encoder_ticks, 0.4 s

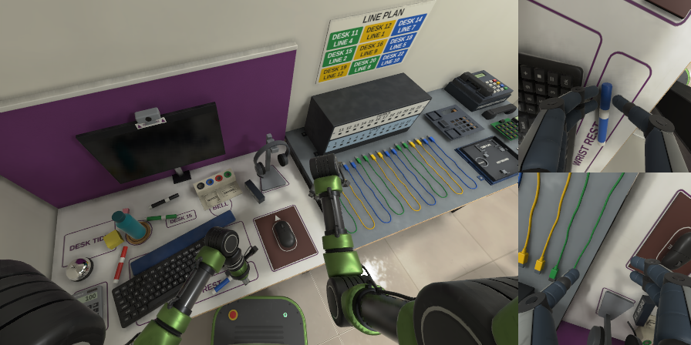R joints -4 5 98 -26 -72 -139, 552 -236 885, 0 -1 -100, -81 59 -1, 72, tips 0 -45 145, 12 44 147, -12 44 147. L joints -27 -19 105 31 -100 67, 271 77 781, 9 7 -99, -78 -62 -11, 19, tips 0 20 144, 12 -17 147, -12 -17 147. Torso joints 697. Base. Head 0 57. Camera 103 0 1689, 54 0 -84, 0 -100 0
2003,2107,3161,1749,1229,471,72,0,-45,145,12,44,147,-12,44,147,1741,1833,3243,2400,911,2812,19,0,20,144,12,-17,147,-12,-17,147,697,0,0,2048,2048,2698

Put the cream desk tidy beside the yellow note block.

2003,2107,3160,1749,1230,471,73,0,-46,145,12,45,147,-12,44,147,1769,1804,3343,2240,858,2394,25,0,21,145,12,-21,147,-12,-21,147,697,0,0,2048,2049,2697
